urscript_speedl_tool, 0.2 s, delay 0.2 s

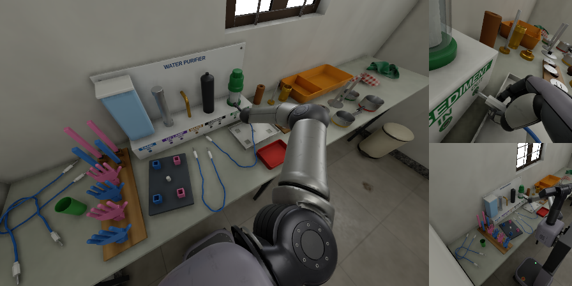R 187 593 618, -23 88 42, 88 0 48, 0, tips 14 32 102, 16 46 102, 5 36 60, -9 34 54. Base. Head -29 53. Camera 623, 0 80 60, 100 0 0

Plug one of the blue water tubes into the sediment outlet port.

speedl(in_tool([-0.003, -0.002, -0.003, -0.01, 0.02, -0.01]), a=5)
rq_move(181)
set_thumb([-0.002, -0.014, 0.001])
set_index([-0.006, 0.013, 0.001])
set_middle([0.000, 0.000, 0.000])
set_ring([0.000, 0.000, 0.000])
set_base([0.000, 0.000, 0.00])
set_head([0.00, 0.00])
